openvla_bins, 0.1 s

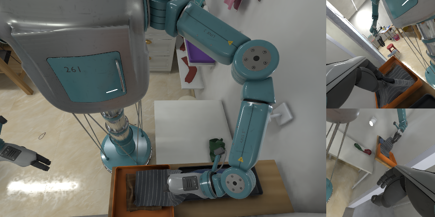R -446 197 619, 1 53 85, 95 27 -18, 32, tips 15 23 124, 21 70 126, 4 71 125. L 29 248 544, -25 50 83, 97 7 24, 0, tips 14 -39 125, 21 -50 125, 4 -48 126. Base. Camera 1079, 8 -51 -86

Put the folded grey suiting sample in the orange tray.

128 128 128 128 128 128 86 128 128 128 128 128 128 128 128 128 126 128 129 129 131 126 0 128 128 128 128 128 128 128 128 128 128 128 128
